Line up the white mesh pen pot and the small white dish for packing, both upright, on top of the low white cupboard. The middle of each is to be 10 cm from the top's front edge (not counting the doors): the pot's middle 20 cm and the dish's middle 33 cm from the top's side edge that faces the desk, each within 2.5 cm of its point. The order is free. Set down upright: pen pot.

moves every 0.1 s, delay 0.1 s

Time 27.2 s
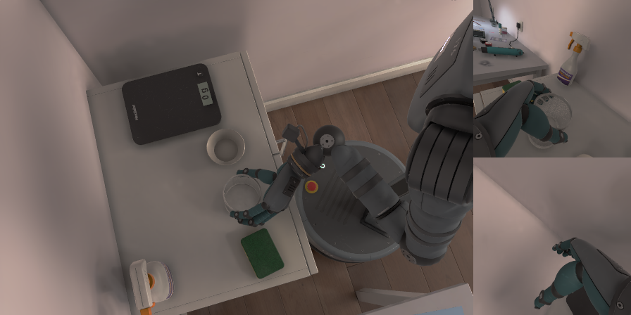C575 R488650379443508419419504558096t515488623i521606624m504606625r487607622l472604602e592682403 L501721290420560507513506599077t515501625i521410626m504409626r487411622l472411609e585695262

Lt500502500i500497500m500496500r500497500l500497499
Lt500507499i500491500m500488500r500489500l500490496
Lt500507499r500489500
Lt500506498i500494499r500491500l500492496
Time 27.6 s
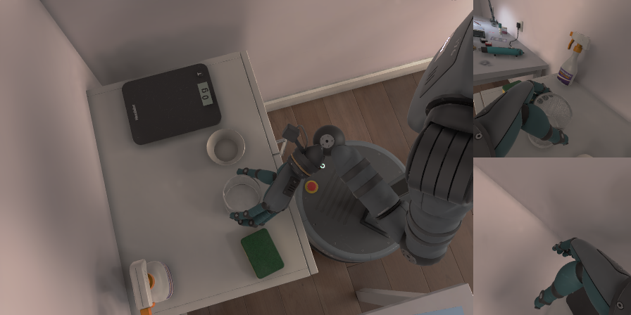C575 R488650379443508419419504558096t515488623i521606624m504606625r487607622l472604602e592682403 L501721290420560507513505599086t515505625i521404626m504403626r487405622l472406608e585695262

Lt500503499i500496499r500495500l500494497
hold
Lt500501500
hold
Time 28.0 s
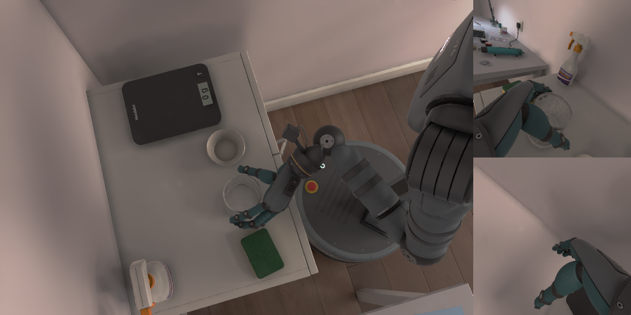C575 R488650379443508419419504558096t515488623i521606624m504606625r487607622l472604602e592682403 L501721290420560507513505599096t515511623i521396625m504396626r487395622l472398603e585695262

Lt500499500
hold
hold
L503498499
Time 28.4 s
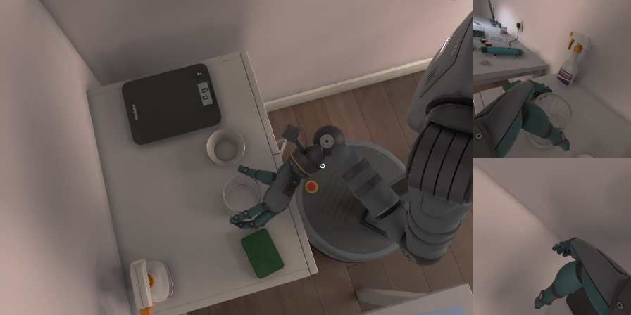C575 R488650379443508419419504558096t515488623i521606624m504606625r487607622l472604602e592682403 L501721290420560507513505599096t515511623i521396625m504396626r487395622l472397603e585695262

L508494499
L514488499
L518483499
L521477498
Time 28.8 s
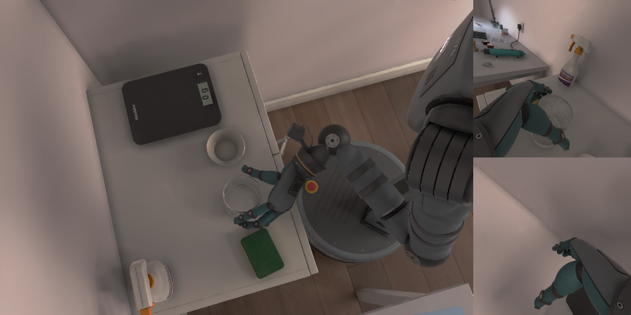C575 R488650379443508419419504558096t515488623i521606624m504606625r487607622l472604602e592682403 L504719290420560507513505599096t515510623i521396625m504396626r487395622l472397603e588694261

L522472498e511495495
L513470499e503499499
L496472500e492505507
L484478501
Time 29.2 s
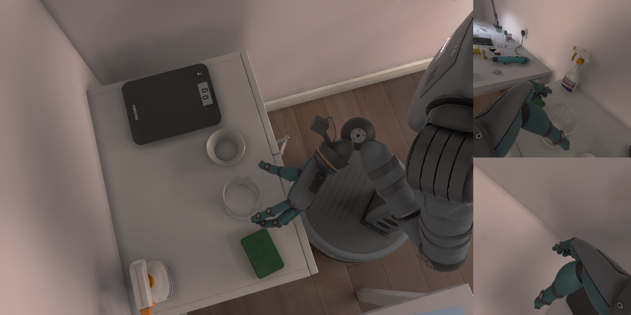C575 R488650379443508419419504558096t515488623i521606624m504606625r487607622l472604602e592682403 L512707289420560507513505599096t515510623i521396625m504396626r487395622l472397603e592692259

L480486501
L486492501
L495497500
hold
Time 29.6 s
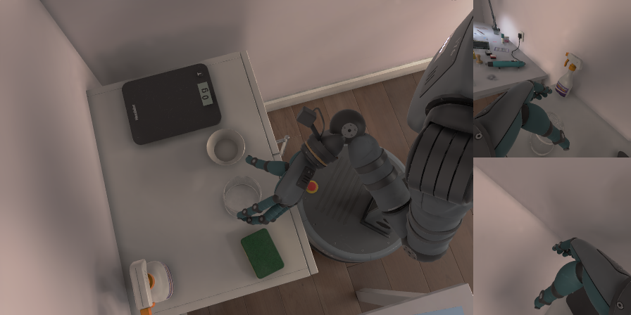C575 R488650379443508419419504558096t515488623i521606624m504606625r487607622l472604602e592682403 L504700290420560507513505599096t515510623i521396625m504396626r487395622l472397603e586696264

hold
hold
hold
hold
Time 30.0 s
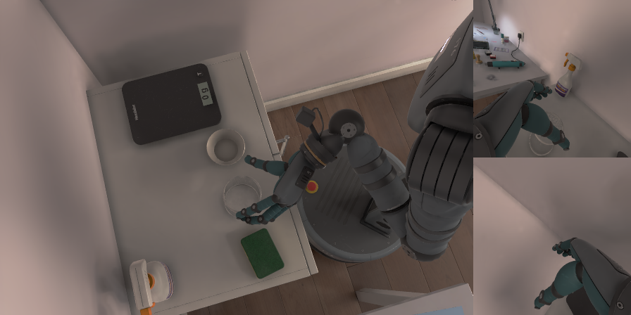C575 R488650379443508419419504558096t515488623i521606624m504606625r487607622l472604602e592682403 L504700290420560507513505599096t515510623i521396625m504396626r487395622l472397603e586696264

hold
hold
hold
hold
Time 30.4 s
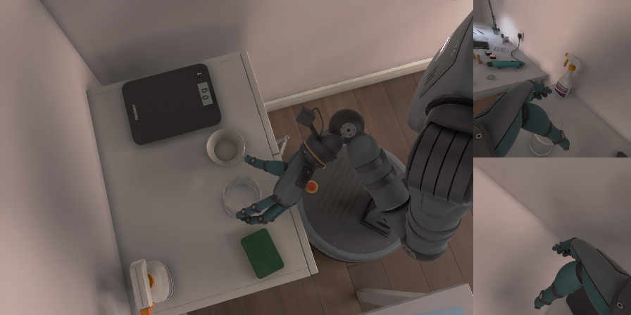C575 R488650379443508419419504558096t515488623i521606624m504606625r487607622l472604602e592682403 L504700290420560507513505599096t515510623i521396625m504396626r487395622l472397603e586696264

hold
hold
hold
hold
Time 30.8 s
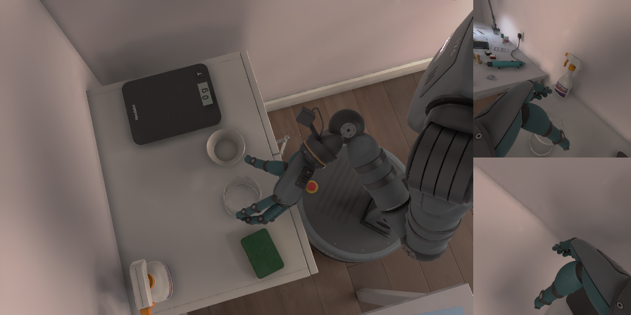C575 R488650379443508419419504558096t515488623i521606624m504606625r487607622l472604602e592682403 L504700290420560507513505599096t515510623i521396625m504396626r487395622l472397603e586696264

done
